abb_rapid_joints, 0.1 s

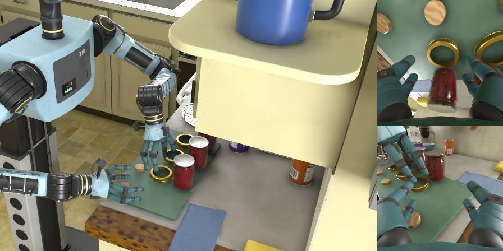R joints -38 28 2 131 88 -30 22, 394 -137 78, 70 69 -21, 70 -71 0, 89, tips 19 -52 131, 19 52 131, -19 52 131, -19 -52 131. L joints 52 26 -68 116 -133 93 157, 421 5 71, 27 -18 -95, 20 97 -12, 83, tips 19 50 131, 19 -49 131, -19 -50 131, -19 50 131. Torso joints 782. Base. Camera 905 -1123 1041, -28 78 -56, 93 37 7
T_ROB_R: MoveAbsJ [-37.9,28.1,1.6,131.3,87.9,-30.0,22.2], vmax, fine, tool0;
T_ROB_R: g_MoveTo 88.8;
T_ROB_R: Set_thumb [18.8,-52.5,131.3];
T_ROB_R: Set_index [18.6,52.5,131.1];
T_ROB_R: Set_middle [-18.6,51.8,131.0];
T_ROB_R: Set_ring [-18.6,-52.2,130.9];
T_ROB_L: MoveAbsJ [52.4,25.6,-68.4,116.0,-133.4,93.1,156.6], vmax, fine, tool0;
T_ROB_L: g_MoveTo 83.2;
T_ROB_L: Set_thumb [18.7,50.0,131.0];
T_ROB_L: Set_index [18.6,-49.4,131.3];
T_ROB_L: Set_middle [-18.6,-50.0,131.5];
T_ROB_L: Set_ring [-18.6,50.3,131.4];
Set_torso [782.2];
Set_base [0.0,0.0,0.0];

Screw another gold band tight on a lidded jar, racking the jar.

T_ROB_R: g_MoveTo 88.9;
T_ROB_R: Set_thumb [18.8,-52.7,131.3];
T_ROB_R: Set_index [18.6,52.2,131.2];
T_ROB_R: Set_middle [-18.6,52.1,131.0];
T_ROB_L: MoveAbsJ [53.1,24.1,-68.4,113.5,-131.6,94.6,155.8], vmax, fine, tool0;
T_ROB_L: g_MoveTo 83.3;
T_ROB_L: Set_thumb [18.7,50.2,131.0];
T_ROB_L: Set_index [18.6,-49.7,131.3];
T_ROB_L: Set_middle [-18.6,-49.8,131.5];
T_ROB_L: Set_ring [-18.6,50.0,131.4];
Set_base [-0.2,0.1,0.0];
